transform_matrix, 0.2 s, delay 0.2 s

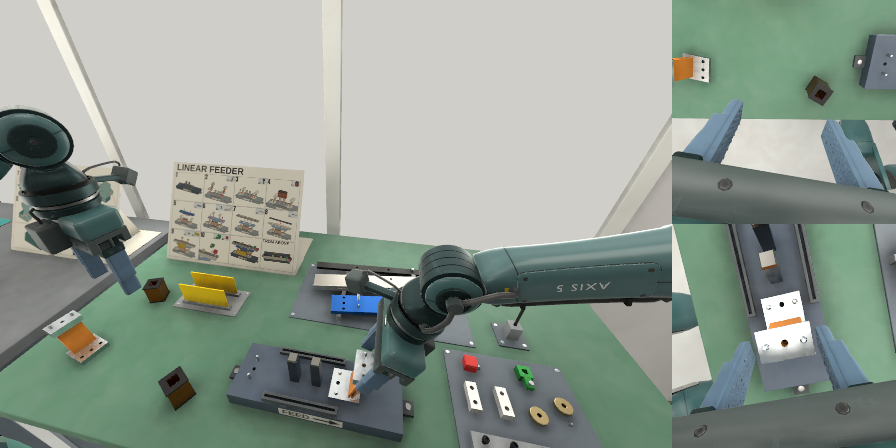R 354 15 117, 1 38 -93, 100 0 1, 58. L 340 412 239, 0 1 -100, -22 -98 -1, 74. Base. Head 11 31. Camera 118 18 512, 84 17 -52, 20 -98 0
right matrix: -0.005 1.000 0.005 0.354 0.925 0.003 0.379 0.015 0.379 0.007 -0.925 0.117; gripper: 0.058
left matrix: 0.976 -0.216 -0.002 0.340 -0.216 -0.976 0.008 0.412 -0.004 -0.007 -1.000 0.239; gripper: 0.074
base: 0.000 0.000 0.000
head: 0.198 0.545

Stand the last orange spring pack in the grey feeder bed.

right matrix: 0.077 0.997 0.029 0.353 0.932 -0.082 0.352 -0.024 0.354 0.000 -0.935 0.168
left matrix: 0.950 0.312 -0.003 0.367 0.312 -0.950 0.009 0.416 0.000 -0.009 -1.000 0.227
